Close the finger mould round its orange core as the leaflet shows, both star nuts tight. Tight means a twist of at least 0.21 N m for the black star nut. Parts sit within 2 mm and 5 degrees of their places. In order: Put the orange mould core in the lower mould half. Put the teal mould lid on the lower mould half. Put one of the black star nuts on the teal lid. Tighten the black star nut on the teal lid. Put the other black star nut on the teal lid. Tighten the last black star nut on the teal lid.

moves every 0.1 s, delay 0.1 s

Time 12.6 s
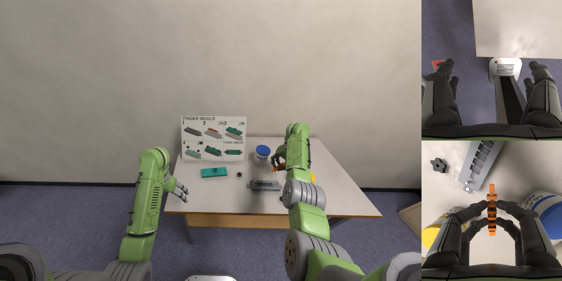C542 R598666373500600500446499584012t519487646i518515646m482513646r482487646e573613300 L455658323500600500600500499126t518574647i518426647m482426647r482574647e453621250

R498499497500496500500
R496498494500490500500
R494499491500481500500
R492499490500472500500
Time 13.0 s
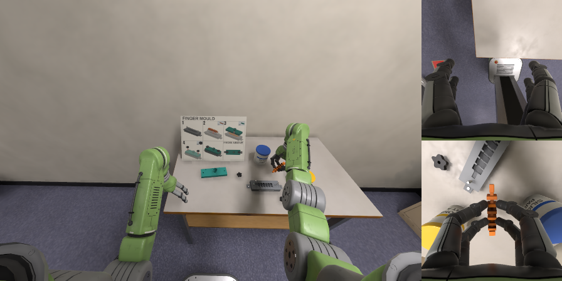C542 R597667371500600500437500578012t519487646i518515646m482513646r482487646e572613299 L455658322500600500600500499126t518574647i518426647m482426647r482574647e452621249

R490501488500464500500
R489501487500459500500
R489501486500456500500
R488500486500455500500
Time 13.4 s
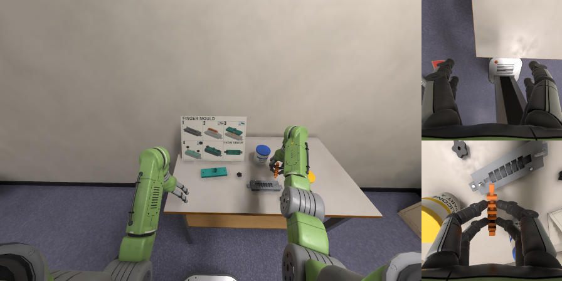C542 R593667366499600501406499533012t519487646i518515646m482513646r482487646e570615294 L455658323500600500600500499126t518574647i518426647m482426647r482574647e452621250

R488501486499455500500
R488501486499455499500
R488501487500455500500
R487501488500455500500
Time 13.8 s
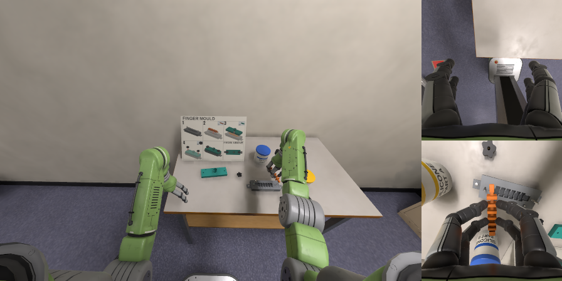C542 R589668361500600500406500467012t519487646i518515646m482513646r482487646e567615288 L455658323500600500600500499126t518574647i518426647m482426647r482574647e452621250

R486501488500455500500
R486501489500455500500
R486503491499455500500
R486505493499456500500
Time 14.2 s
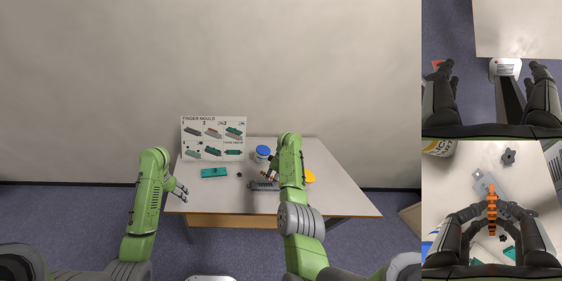C542 R583669356500600500447500415012t519487646i518515646m482513646r482487646e563615283 L455658323500600500600500499126t518574647i518426647m482426647r482574647e453621250

R489507495500462500500
R492509496500471500500
R496507498500482500500e498495498 Le500501501
R499504499500492500500
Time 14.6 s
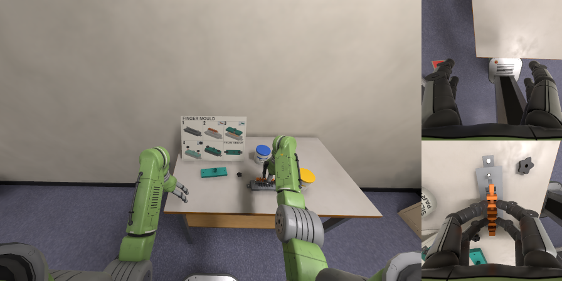C542 R579672355500600500495500400012t519487646i518515646m482513646r482487646e561615280 L455658323500600500600500499126t518574647i518426647m482426647r482574647e453621250

R500501499
hold
hold
hold
hold
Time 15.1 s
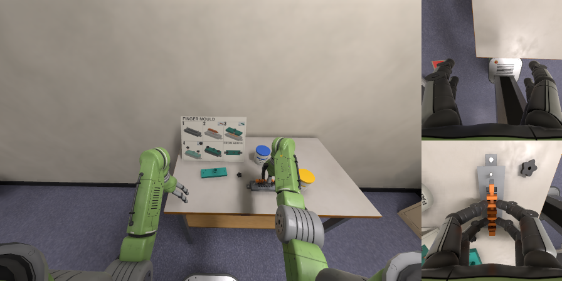C542 R579674355500600500499500400012t519487646i518515646m482513646r482487646e561615280 L455658323500600500600500499126t518574647i518426647m482426647r482574647e453622250

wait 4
R502503499
R504508500500499500500
R504512500
R502513499
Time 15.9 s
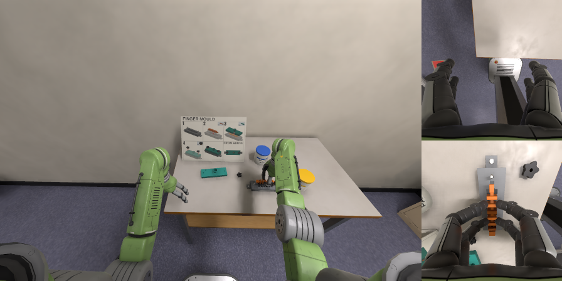C542 R580676355500600499500499400012t519487646i518515646m482513646r482487646e561616280 L455658323500600500600500499126t518574647i518426647m482426647r482574647e453622250

R500512499
R499509499501500500500
R499506499
R500504498
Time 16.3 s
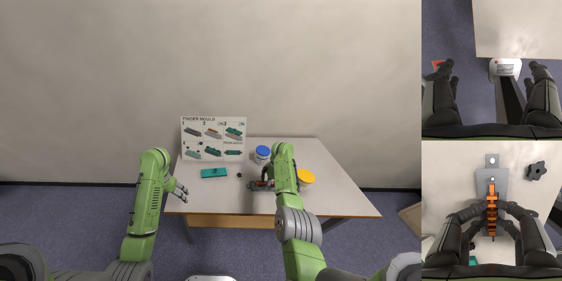C542 R580681355500600500500500400012t519487646i518515646m482513646r482487646e561618280 L455658323500600500600500499126t518574647i518426647m482426647r482574647e452622250

R501502499500501500500
R500501500500502500500
R500500500
hold
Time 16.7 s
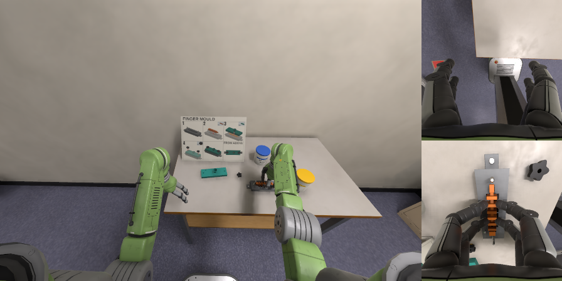C542 R580683355500600500498500400012t519487646i518515646m482513646r482487646e562619280 L455658323500600500600500499126t518574647i518426647m482426647r482574647e453622250

R500500498500498500500
R500500497500496500500
R499500497
Rt499515493i501480491m501482492r501517492
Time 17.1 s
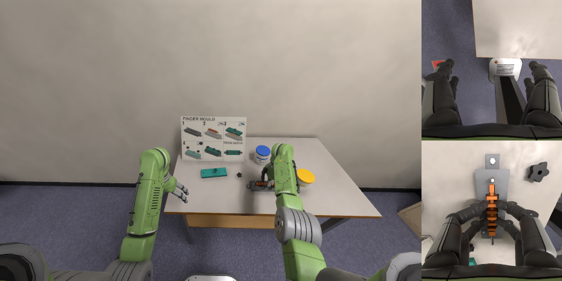C542 R580683355500600500502500400012t519487646i518515646m482513646r482487646e562619280 L455659323500600500600500499126t518574647i518426647m482426647r482574647e453622250

R498500500
R497501502500499500500i501480491m501482492r501518492
Ri501480491m501482492r501517492
Ri501480492m501482492r501517493
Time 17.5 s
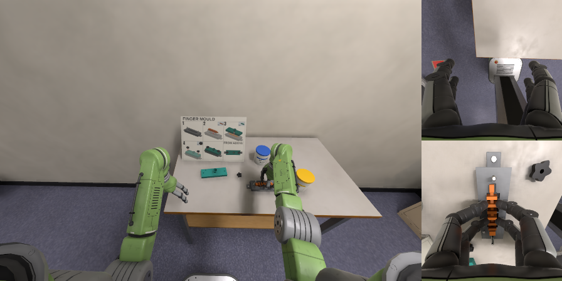C542 R580683355500600500502500400012t518487646i518515646m482514646r482487646e561619280 L455658323500600500600500499126t518574647i518426647m482426647r482574647e453622250

R499500498500503500500
R499501496500506500500
R499501496500505500500
hold
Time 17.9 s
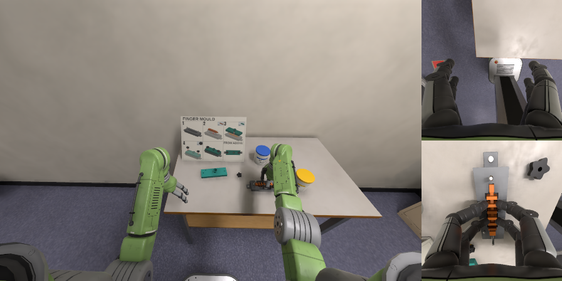C542 R580683355500600500497500400012t518486646i518515646m482514646r482487646e561619280 L455659323500600500600500499126t518574647i518426647m482426647r482574647e452622250

R499500499500498500500
R500500500500496500500
hold
hold
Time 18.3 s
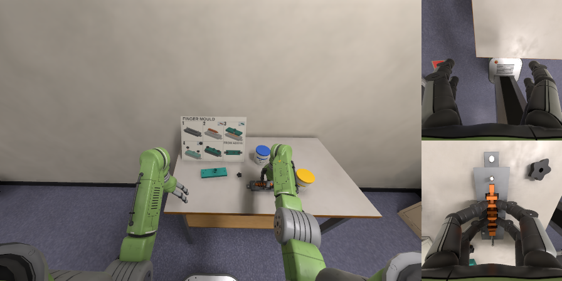C542 R580684355500600500500500400012t518487646i518515647m482514646r482487646e561619280 L455658323500600500600500499126t518574647i518426647m482426647r482574647e452622250

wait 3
R500500500
hold
hold
R500499500t500507497i500489496m500490497r500509497
Rt500501500i500499500m500499500r500501500
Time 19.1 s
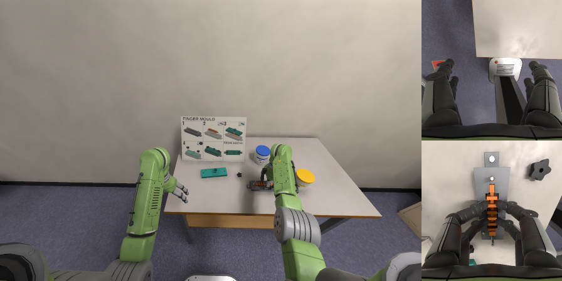C542 R580684355500600500500500400012t518487646i518515647m482514646r482487646e561619281 L455658323500600500600500499126t518574647i518426647m482426647r482574647e453622250

Rt500499500i500501500m500501500r500499500
Rt500498500i500501500m500501500r500498500
Rt500498499i500501499m500501499r500498499
R500499499t500497500i500502500m500502500r500497500
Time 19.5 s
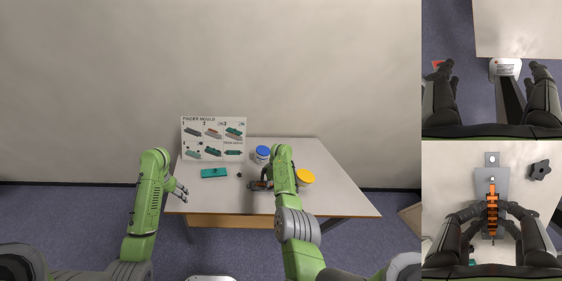C542 R580684355500600500500500400016t518485647i518517647m482516647r482485647e561619280 L455659323500600500600500499126t518574647i518426647m482426647r482574647e453622250

Rt500492500i500508500m500509500r500492500
Ri500507500m500508500r500492500
Ri500505500m500506500
Rm500502500
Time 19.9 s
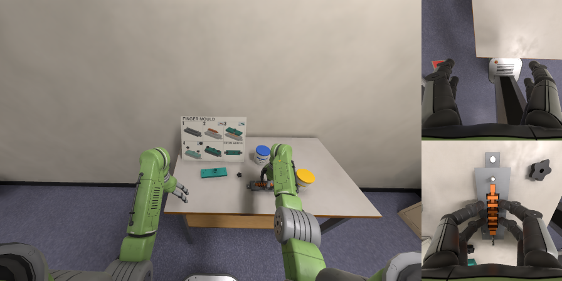C542 R580684355500600500500500400028t518478646i518523647m482522647r482479646e561619280 L455658323500600500600500499126t518574647i518426647m482426647r482574647e453622250

hold
hold
R500497499t500494500i500505500m500506500r500494500 L496500502500499500500
R499492499t500488500i500511500m500511500r500488500 L491499506500498500500
R496482500t500484500i500516500m500516500r500484500 L484499512500495500500
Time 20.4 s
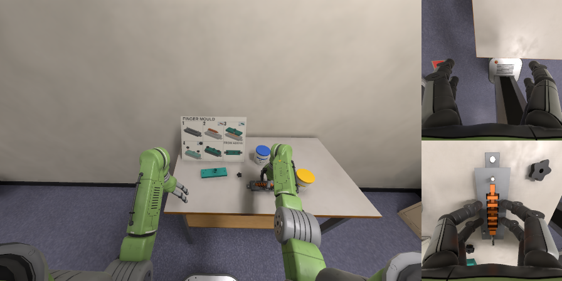C542 R580683355500600500500500400033t518476646i518525647m482525647r482476646e561619280 L454659323500600500600500500126t518574647i518426647m482426647r482574647e452622250

R490474502t500482500i500518500m500518500r500482500 L478499518500493500500
R473472508500499500500t500484500i500517500m500517500r500483500 L475500520501492500500
R456477513500498500500 L476500519501493500500
R445485516500498500500 L482499514501495500500
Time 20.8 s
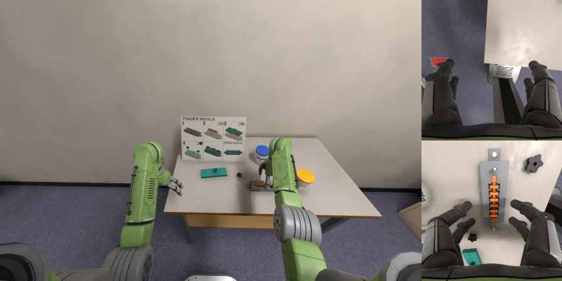C542 R574674357500600500501500400073t518455646i518544647m482544647r482456647e559615281 L446658330500600500600500509126t518574647i518426647m482426647r482574647e451621258

R443493516500497500500 L488499509501496501500
R442498516500497501500 L493500504
R443499516500497501500e478493519 L497499502e499502502
R443499517e477492520 L499499500500500500500e499502504
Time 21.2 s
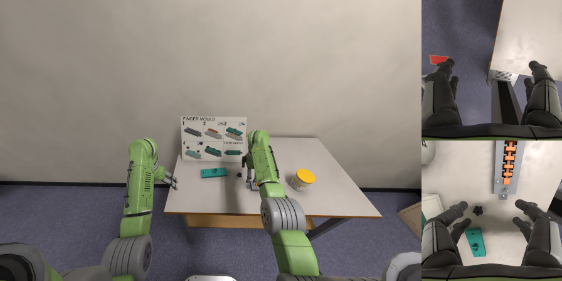C542 R551670364501600500505500400083t518450646i518550647m482550647r482450646e551613287 L440659335500600500599500515126t518574647i518426647m482426647r482574647e450621262

R443499517501498501500e475492521 Le500501503
R443500517501497501500
R443500516501497501500
R450503514501498501500 L501499499
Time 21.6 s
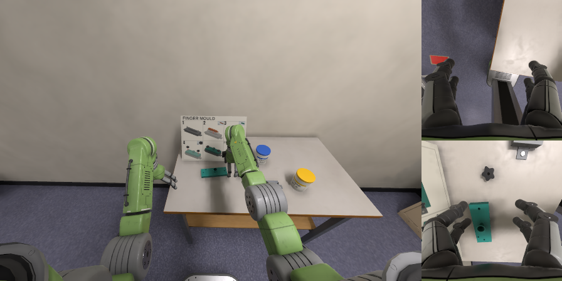C542 R526669371501600499509499400084t518450646i518550647m482550647r482450646e540608296 L440658335500600500599500515126t518574647i518426647m482426647r482574647e449620263

R460506512501498501500
R475509507
R487510503e493506506 Le500499502
R496508501
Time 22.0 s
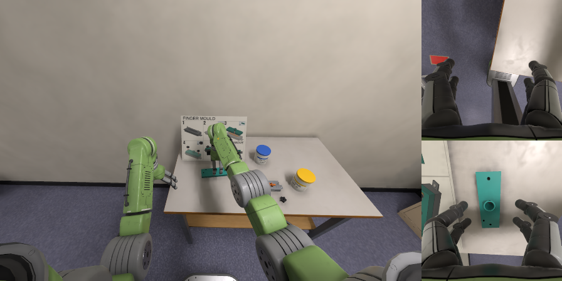C542 R508672376501600499511499401084t518450646i518550647m482550647r482450646e531605303 L440658335500600500599500515126t518574647i518426647m482426647r482574647e450620263

R501504499
R502501499
hold
hold
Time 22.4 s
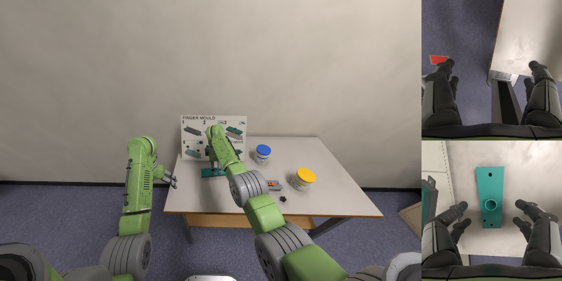C542 R506674377500600500511500401084t518450646i518550647m482550647r482450646e530606303 L440657335500600500599500515126t518574647i518426647m482426647r482574647e449619263

R501499499
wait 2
R502499498 L501499498
L501498497
hold
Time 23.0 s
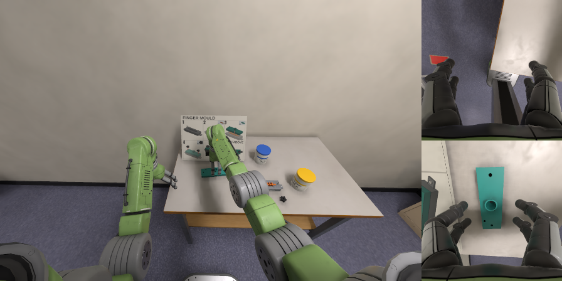C542 R507674377500600500511500401084t518450646i518550647m482550647r482450646e530606303 L440657335500600500599500515126t518574647i518426647m482426647r482574647e449619263

hold
hold
R500505499t500507500i500496500m500495500r500506500
R500512499
R500519499
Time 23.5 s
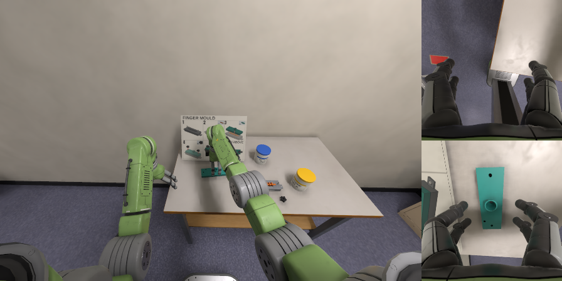C542 R507675377500600500511500401082t518451646i518549647m482549647r482451646e530607303 L440656335500600500599500515126t518574647i518426647m482426647r482574647e450619262

R501522499i500496500m500495500r500505500
R501520499i500496500m500495500r500505500
R501516499t500504500i500496500m500495500r500505500
R500510498t500505500i500495500m500495500r500505500
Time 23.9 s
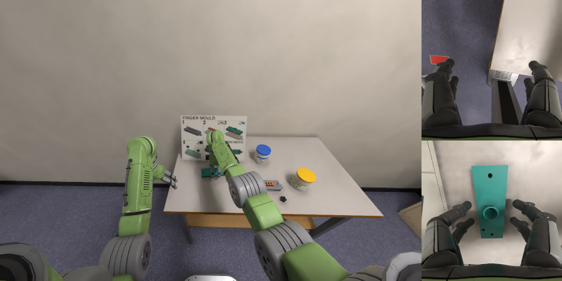C542 R507684377500600500511500401071t518457646i518544647m482543647r482458646e530609304 L440656335500600500599500515126t518574647i518426647m482426647r482574647e450619262

R500504499t500505500i500495500m500495500r500505500
Rt500505500i500495500m500495500r500505500
Rt500505500i500495500m500495500r500505500
Rt500505500i500495500m500495500r500505500
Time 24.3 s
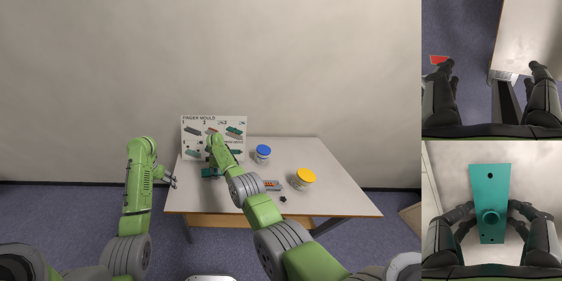C542 R506687377500600500511500401061t518463646i518539647m482537647r482463646e530610305 L440656335500600500599500515126t518574647i518426647m482426647r482574647e450619262

Rt500505500i500495500m500495500r500505500
Rt500499500i500495500m500499500r500499500
Rt500504499i500494499m500493499r500506499
Rt500513497i500481495m500480495r500519495
Rt500523494i500470490m500469490r500532490
Rt500525493i500467489m500466488r500535488
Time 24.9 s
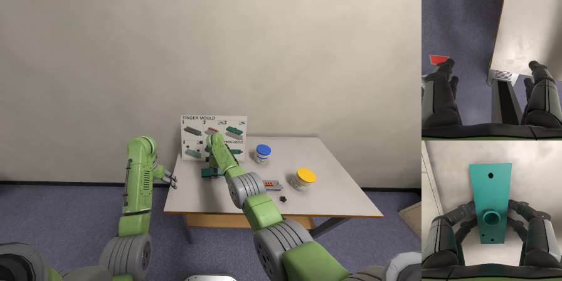C542 R507687377500600500511500401051t518467646i518534646m482533646r482467646e530610304 L440656335500600500599500515126t518574647i518426647m482426647r482574647e450619262

R501497499
R501494498
R501486498r500533489
R502477498
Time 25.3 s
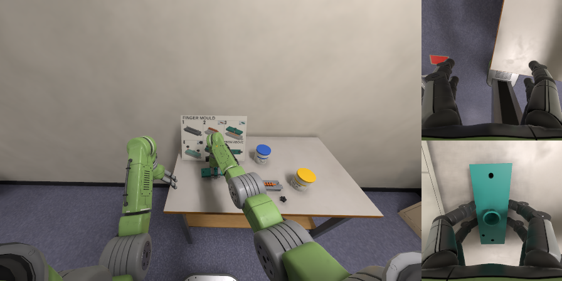C542 R507685377500600500511500401050t518468646i518533646m482533646r482468646e530610304 L440656335500600500599500515126t518574647i518426647m482426647r482574647e450619262

R508463496500501500500
R517453493
R532457489500502500500
R546469484499503499500
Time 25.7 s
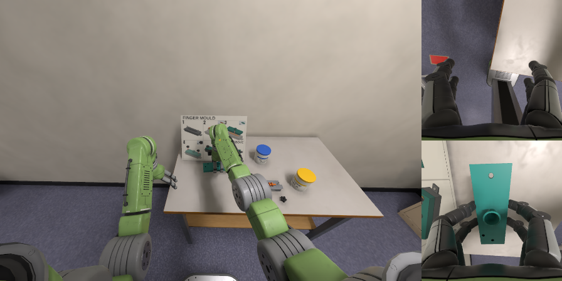C542 R511669376500600501510501401050t518468646i518533646m482533646r482468646e532608301 L440656335500600500599500515126t518574647i518426647m482426647r482574647e450619262

R555483481499503499500
R558493481499502500500
R559499481498502500500
R559500481499503499500
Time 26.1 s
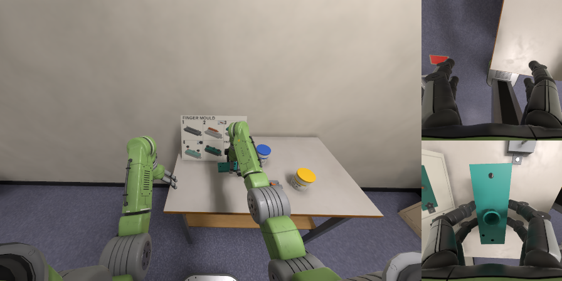C542 R534663369500600501506501400050t518468646i518533646m482533646r482468646e543609293 L440656335500600500599500515126t518574647i518426647m482426647r482574647e449619263

R559500480499503499500
R558500480499502500500
R558501481499502500500e522498487
R557504481499503499500
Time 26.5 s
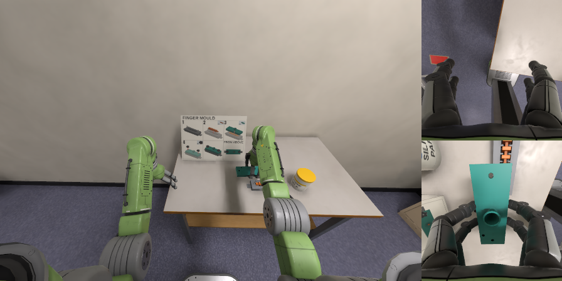C542 R559663361499600501502501400050t518468646i518533646m482533646r482468646e553612285 L440656335500600500599500515126t518574647i518426647m482426647r482574647e449619263

R550510483
R538516486499502499500
R522516492
R508514496
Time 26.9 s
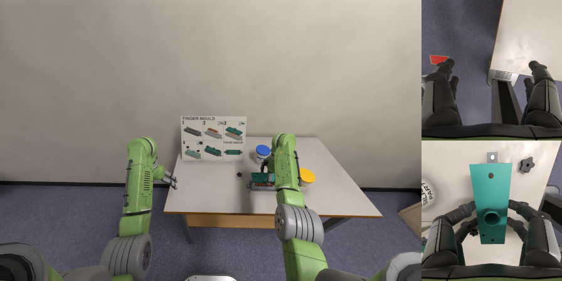C542 R578669355500600500499500400050t518468646i518533646m482533646r482468646e560614280 L440657335500600500599500515126t518574647i518426647m482426647r482574647e449620263

R501509498
R500505499
hold
hold
